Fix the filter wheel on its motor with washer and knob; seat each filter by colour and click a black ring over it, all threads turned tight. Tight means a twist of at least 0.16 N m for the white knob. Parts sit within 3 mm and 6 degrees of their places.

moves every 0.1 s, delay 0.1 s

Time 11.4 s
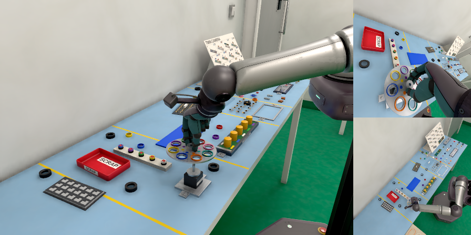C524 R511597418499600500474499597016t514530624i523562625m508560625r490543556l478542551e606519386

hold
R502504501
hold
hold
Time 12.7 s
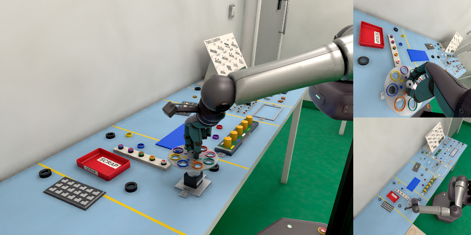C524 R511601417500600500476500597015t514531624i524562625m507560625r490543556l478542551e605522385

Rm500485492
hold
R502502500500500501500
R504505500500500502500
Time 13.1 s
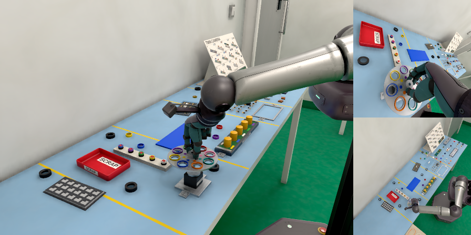C524 R511601417500600500476500597015t515531624i525562625m507559625r490543556l478542551e605522385

R504508500
R503507501
R502507501
R501506501
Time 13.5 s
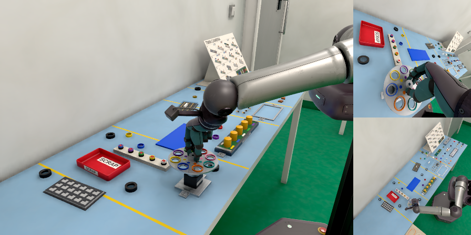C524 R512603417499600501476499597015t515531624i525562625m507559625r490543556l478542551e606523385

R501506501
R501505500
hold
hold
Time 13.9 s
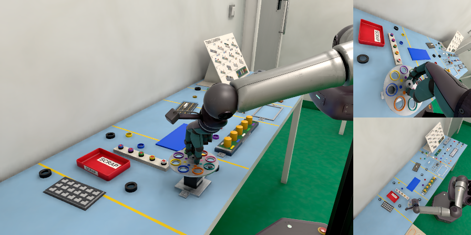C524 R512605417499600501476499597015t515531624i525562625m507559625r490543556l478542551e606524385

hold
R500499500
hold
hold
R500503500
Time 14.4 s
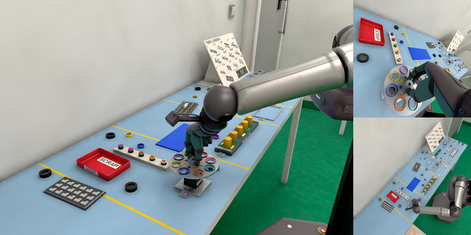C524 R512606417499600501476499597015t514531624i525562625m507560625r490543556l478542551e606525385

R500509500
R500513500
R500514500
R500513500t506532486m498484492
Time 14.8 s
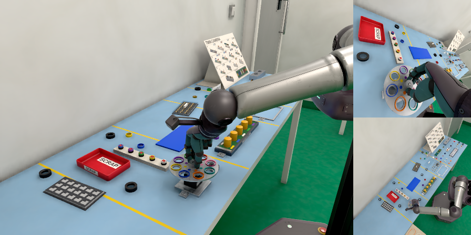C524 R512609417499600501476499597015t514531624i525562625m508560625r490543556l478542551e605526385

R500509500
R500505500
hold
hold
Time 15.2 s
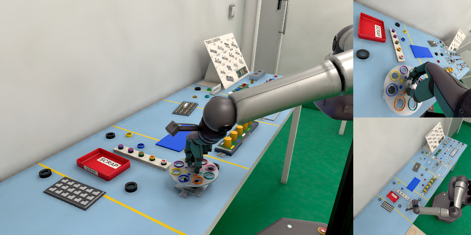C524 R512612417499600501476499597015t515531624i525562625m507560625r490543556l478542551e605528385

R500501500t504525491i497487495m498488495
Rt501509498i499495499m499496499
Rt500499500i500501500m500501500
R500501501t500497500i500503500m501503500
Rt500495500i500505500m501505500
Rt501489500i500512500m500514500r500498504l500498504
Rt502488500m500515500r500499504l500499503
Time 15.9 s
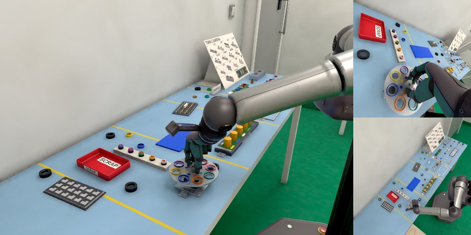C524 R512612417498600500476499597020t514528624i525565625m507563625r490543556l478542551e605528385

Rt502488501i499509500m499513500r500498507l501498506
Ri498505500m499508500l501500503
Rm499504500r500500504l500500503
Rt500504500i499498500m499501500r500500503l500499503
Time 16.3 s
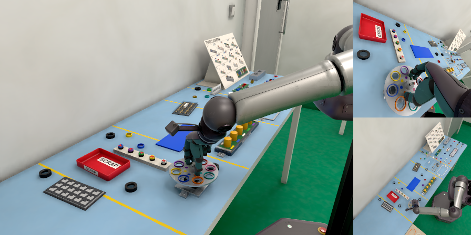C524 R512612417498600500476499597044t515518624i524577625m507577625r490541562l478540556e605528385

Rt501519497i499490499m500492499r500500501l501499501
Rt503534490i499483497m500484496r500500498l501500498
Rt504540484i498480495m500480494
R501498502t500488502i501506501m500503502r500500502l500500502
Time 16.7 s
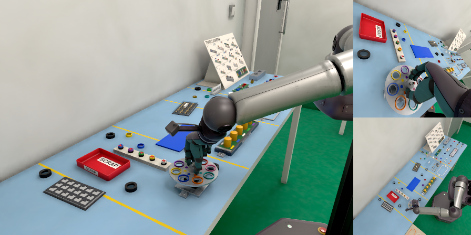C524 R512612417498600500476500597023t515531622i523568624m506570623r490541564l479539558e605528385

R501489504t500483503i501508502m500509504r500500502l500499502e503500499
R501477503t500481503i501509502m500511504r500500502l500500502e505493499
R501461501t500491501i501503500m500504501r500500501l500500501e506482500
R501452500t500501500
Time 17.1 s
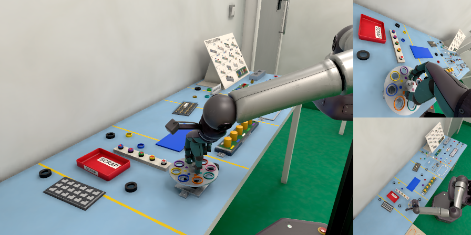C524 R512610417498600501476499597040t515519625i524574626m506573626r490541565l479539559e605528385

R501461500i500498500m500499500
R501477501m500499500
hold
hold
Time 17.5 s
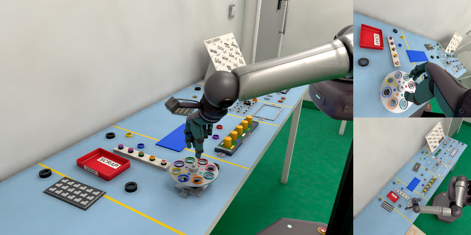C524 R512597417498600500476499597039t515520625i524573626m506574626r490541566l478539559e607521385

R501499501
hold
Rt500499500i500502500m500499499
Rt499493501i498510501m499490495
Rt500481501i496521501m499478479
Rt500473499i494525499m500472461
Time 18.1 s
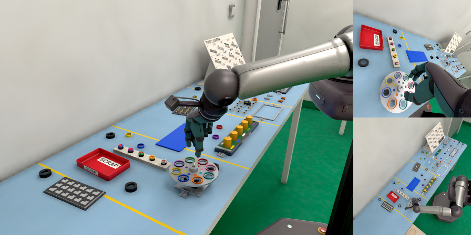C524 R512597417499600500476499597040t515518625i524576626m506571624r490541566l478539559e607520385

Rt500475498i494522497m501481457
Ri495513497m501493472
hold
Rm500500496
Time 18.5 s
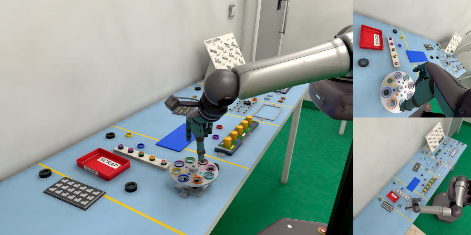C524 R512597417499600501476499597069t515490623i517605624m506543578r490541566l478539559e607520385

hold
Rm500500499
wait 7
R502499509t501504501i500498501
R502499520t501516501i500488501
R503499538500501500500t500517497
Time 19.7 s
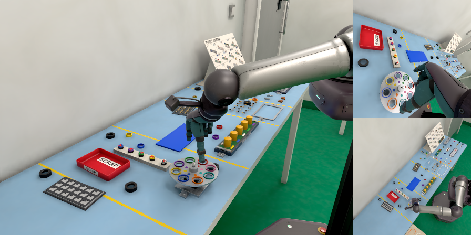C524 R512597417499600501476499597070t515489623i515604624m506543574r490541566l478539559e607520385

R504499554t500514494i500487496
R505499569t500512487i500488488e487489507
R505499578500501500500t501510486i501487483e481488510
R506499583t501512489i501490487e475488513
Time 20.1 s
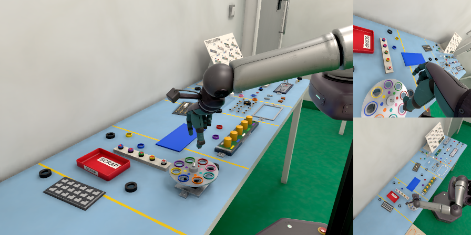C524 R513597432499600500477499597041t515509617i515586621m506543574r490541566l478539559e605517387

R506499584t500505494i501491493
R506499585501501500500t500503498i500497498
R506499585501502500500t500501500
R506499585t501507499i501495499m500500499r500500499l501500499
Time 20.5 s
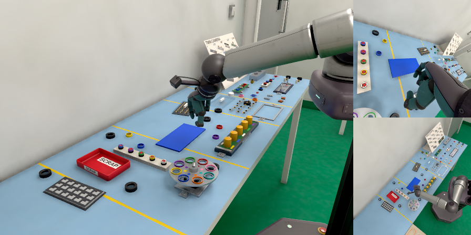C524 R515597460499600500478500598025t516518606i517574607m506543574r490541566l478539559e595512392

R506499584t500504500i500497501m501500500r500499500l501500500e456483537
R507499584500501500500t500506498i501493498m500500499r500500499l500500499e455483543
R506498585t500499500i500501500m500500501r500500501l500500501e455483549
R506499585500501500500t501505499i501494498m500500499r500500499l500500499
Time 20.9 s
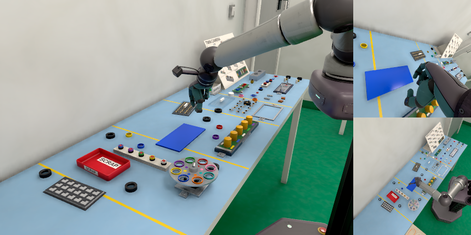C524 R517597487499600501479499598018t516524606i517570607m507544574r490540565l479539559e581506404

R506499585t500498501i499503501m500500501r500500501l500500501
R506499584500502501500
R506499585
R506499585
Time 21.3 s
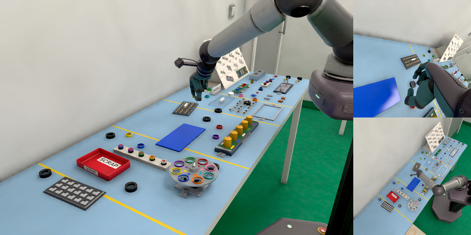C524 R519597515500600500480500598018t517524606i517570607m506543574r490540566l478539560e567500424

R507499585500501500500
R506498584
R506498584500501500500e484502572
R506498585
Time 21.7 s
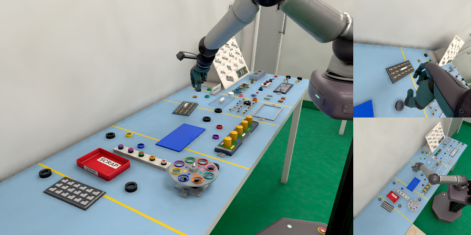C524 R521597543500600500482500598020t516523606i517572607m506544575r490540566l478539560e558496449

R506499585501502500500
R506500584
R506501584
R506505583500501501500
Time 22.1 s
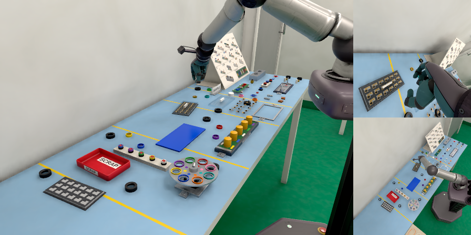C524 R522597571500600500483500599020t516523606i517572607m506544575r490540566l478539560e555499473

R506513580
R506531569500501501500
R505547554
R503556534
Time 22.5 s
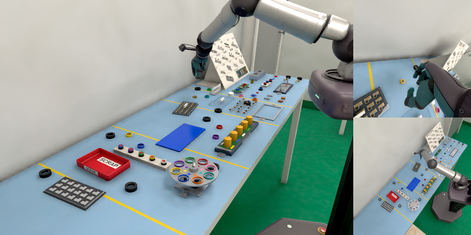C524 R524601597500600500484500599020t516523606i517572607m506544575r490540566l478539560e557508496

R501554518
R501543506
R501530501
R501516499
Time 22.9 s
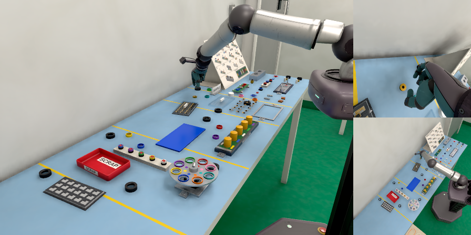C524 R525618607500600500485500599020t516523606i517572607m506544575r490540566l478539560e558523507

R500507499
hold
hold
hold
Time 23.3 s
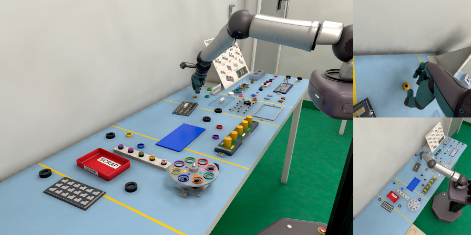C524 R525622607500600500485500599020t516523606i517572607m506544575r490540566l478539560e558526508

hold
hold
R501499498
hold
hold
R501499498
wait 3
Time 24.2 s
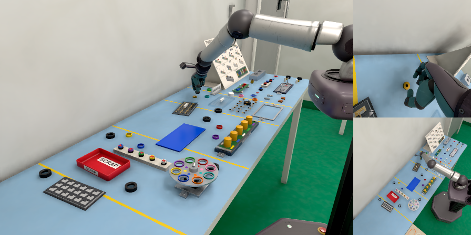C524 R525622606500600500485500599020t516523606i517572607m506544575r490540566l478539560e557526507

R500505500
R500511500
R500519500
R500521499
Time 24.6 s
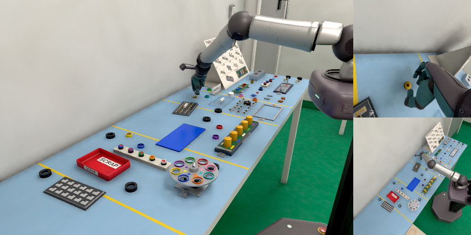C524 R525625606500600500485500599020t516523606i517572607m506544575r490540566l478539560e557527508

R500519499
R501514499e498518499
R501508500e499512499
Ri500500501e499508500
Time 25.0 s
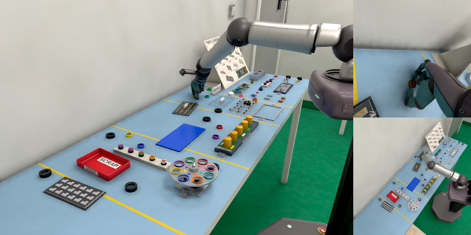C524 R525630606500600500485500599020t516523606i517571607m506544575r490540566l478539560e557532508

hold
hold
Rt501504500i500496501
hold
hold
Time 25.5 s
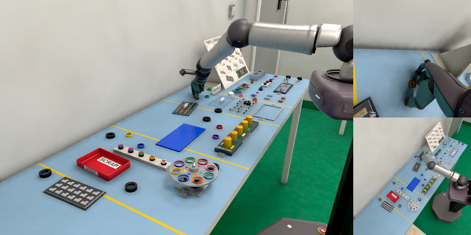C524 R525630607499600500485499599018t517524606i517570607m506544575r490540566l478539560e557533508

Rt500503501i500496501
Ri500496501
Ri500496501
Rt501503501i501496501
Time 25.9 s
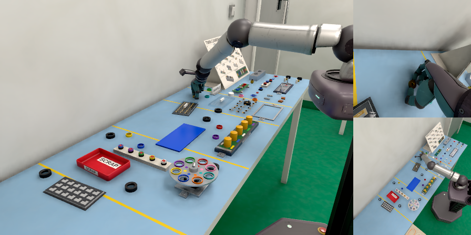C524 R524630607499600500485499599013t517527606i518565607m506543575r490540566l478539560e557533508

Rt501504500i500496500
Ri500496501
Rt501500500i499500500
Rt501502499i501497499m500500498r500500499l501500499
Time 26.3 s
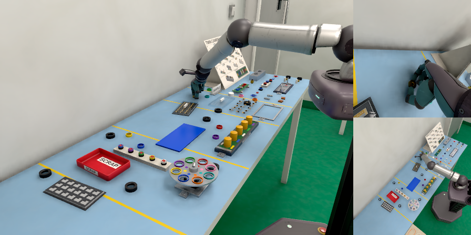C524 R524630607499600501485499599010t517528606i518562607m506543575r490540566l478539560e557533508

Rt501506498i501494498m500500497r500500497l501500497
Rt501508497i501493497m500500497
Rm500500497r500500497l501500497
Ri501491497m500500497r500500497l501500497
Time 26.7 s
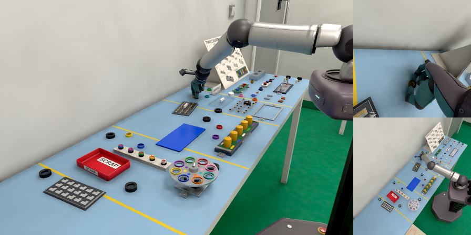C524 R524630607499600501485499599009t518530606i518563607m506544572r490540563l479539557e557533508

Rm500500497r500500497
R502503499
R502501499t500507497m500500497r500500497l500500498
R502497499
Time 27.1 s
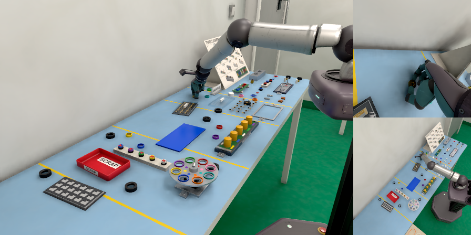C524 R524630607499600501484499599008t518530606i518563607m506544568r491540560l480539555e557533508

R502491499
R502483499m500500497r499501498l500501499
R501471499
R501462498
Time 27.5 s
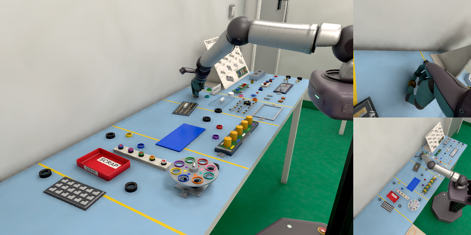C524 R525628607500600500485500599008t518530607i518563608m506544565r490540558l479540553e557531508

R501452496i502491495m500501498r500501499l500501499
R500444491500499499500
R499438477500496500500
R498439460500492500500r500501499l500501499
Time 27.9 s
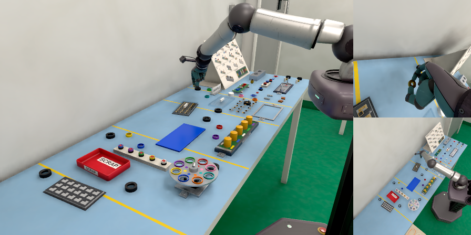C524 R525612605500600500484500599009t518530607i518563608m506545563r490541557l478541552e557520505

R498453439500488500500
R497471424500486500500
R496487415499484499500
R496495413499483499500
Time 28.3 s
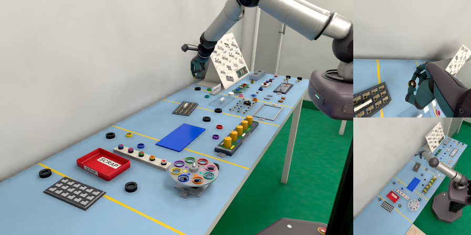C524 R523597586499600501472499596009t518530607i518563608m506545562r490542556l478542551e560499493

R496498412499483499500
R496499412500483500500
R496500412500483500500
R496500412500483500500
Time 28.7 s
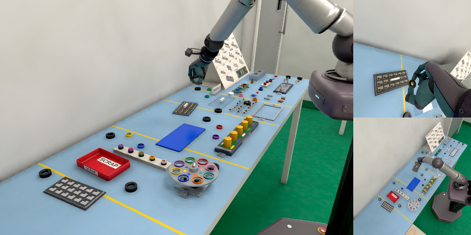C524 R521597557500600501454499589009t518530607i518563608m506545562r490542556l478542551e566484480

R496500413499483500500
R496500412499482500500
R496500412499482500500
R496500413500483500500
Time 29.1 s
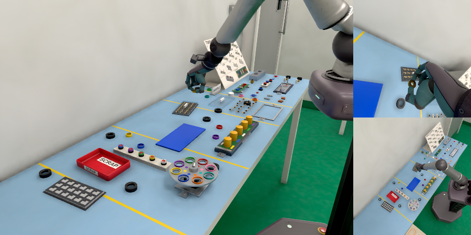C524 R519597528500600500437499578009t518530607i518563608m506545562r490542556l478542551e572475470

R497499413500483500500
R497500413500483499500
R496499413499483500500e515494457
R496500413499483500500e516497456
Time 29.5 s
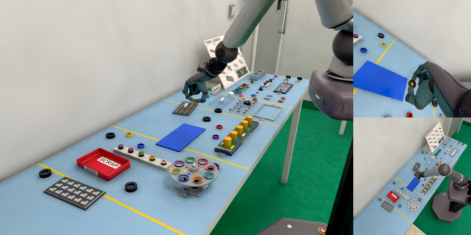C524 R517597499500600501423499564009t518530607i518563608m506545562r490542556l478542551e577471456

R496500413499483500500e518500455
R497500413500483500500e520503451
R497500413500483500500
R496499413500483500500
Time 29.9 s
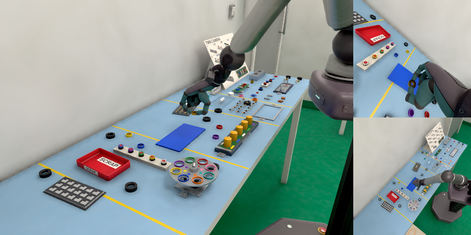C524 R515597470500600501412500548009t518530607i518563608m506545562r490542556l478542551e582471440

R496499414499483500500
R496499414499483500500
R496502415499483500500
R497507418500484500500
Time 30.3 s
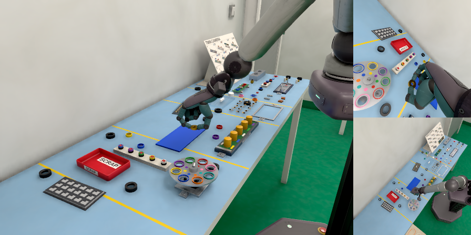C524 R513597441500600500404500530009t518530607i518563608m506545562r490542556l478542551e590474423

R498517431500486500500
R499525449500490500500
R499527471499494500500
R500523487
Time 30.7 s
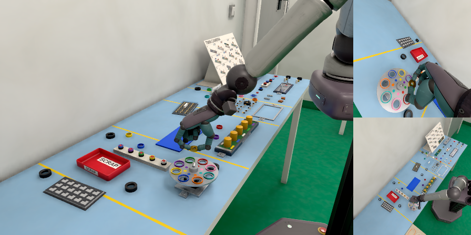C524 R511603419500600501401500515009t518530607i518563608m506545562r490542556l478542551e595482410

R501514497t499507497i502490495r500501500
hold
hold
hold
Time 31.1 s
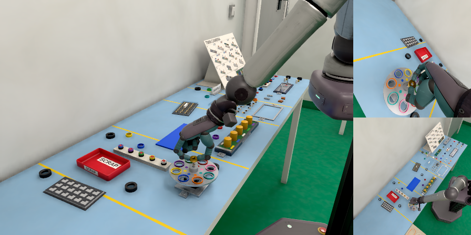C524 R511608417500600500401500514009t517530607i519562608m506545562r490543556l478542551e591485410

hold
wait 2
R501499502
R501499503
hold
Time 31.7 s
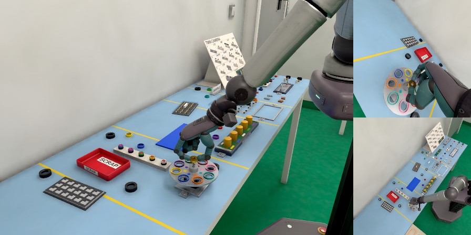C524 R511608417500600500401500514009t516530607i519562608m506545562r490543556l478542551e591485411

hold
hold
R502502501495500502500
R502503500491500504500
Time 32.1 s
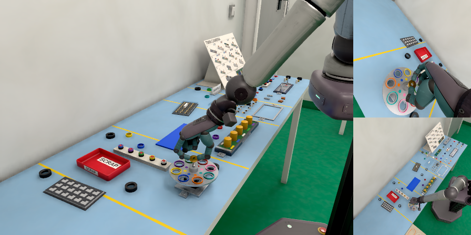C524 R511608418500600500401500514009t516530607i519562608m506545562r490543556l478542551e590485411

R501503501491500504500
R500503500
R501505499
R502507499
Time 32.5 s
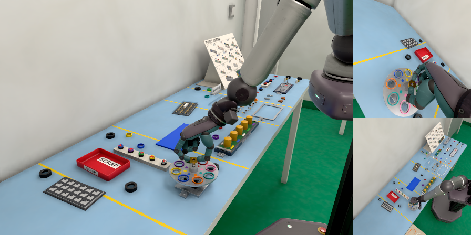C524 R511609417497600492401498514009t516530607i519562608m506545562r490543556l478542551e582481424

R501508500
R501509501
R501507501
R501505501
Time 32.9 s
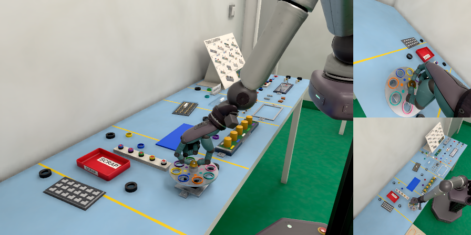C524 R511612417497600492401498514009t516530607i519562608m506545562r490543556l478542551e579482425

R501503501
hold
hold
Rt501505497i500493496
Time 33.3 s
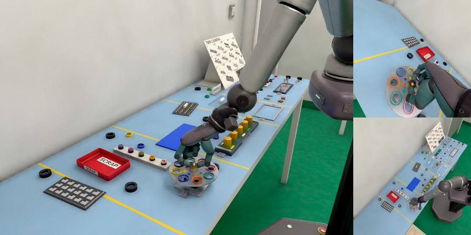C524 R511613417496600491401498514009t516530607i519562608m506545562r490543556l478542551e578483425

Rt500502499i500497499
Rt500499500i500501500
Rt499496500i500503500
Rt499494501i500505500
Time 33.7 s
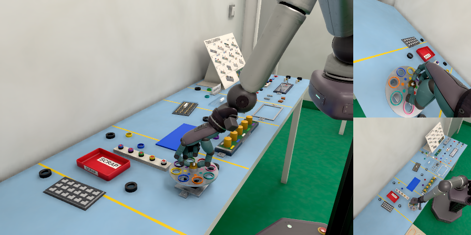C524 R511614417496600491401498514010t517529607i519563608m506545562r490543556l478542551e578483425

Rt499491501i499509500m500499505r500498503l500498504
Rt500495500i499507500m500499506r500498506l500499503
Rt501498499i499504500m500501507r500500505l501498506
R501497501t501501499m500500506r500500503l501500503
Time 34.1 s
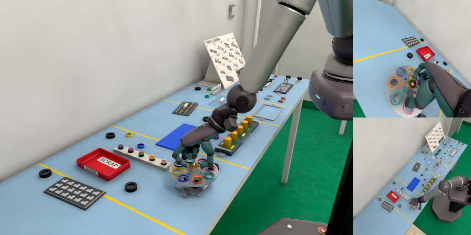C524 R511614417496600491401498514022t516521607i518572608m506544567r490541560l478540554e578484425

R501490501m500500505r500500502l500500503
R501481501m500499504r500500502l500500502
R501469500r500500502
R501461500r500500502
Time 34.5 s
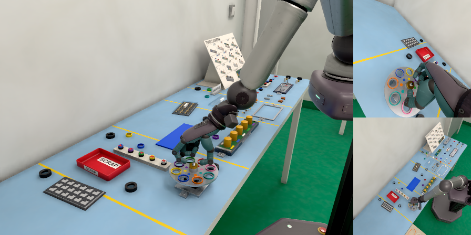C524 R511610417496600491401498514021t517522607i517572608m506544574r490541563l478540558e580482425

R501468500l500500501
Rr500499501
Rr500499501
R501498501
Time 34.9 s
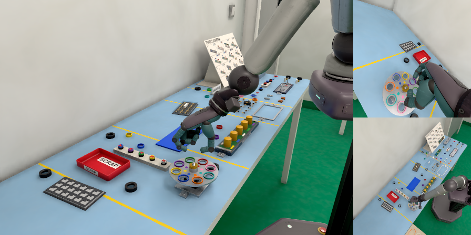C524 R511601417496600491401498514021t517522607i517572608m506543574r490541565l478540559e587476423

Rr500500501l501499501
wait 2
Ri499500500
Rt501498504i499503506m500500505
Rt501490513i500514515m499504522
Rt502477517i501526516m498527543
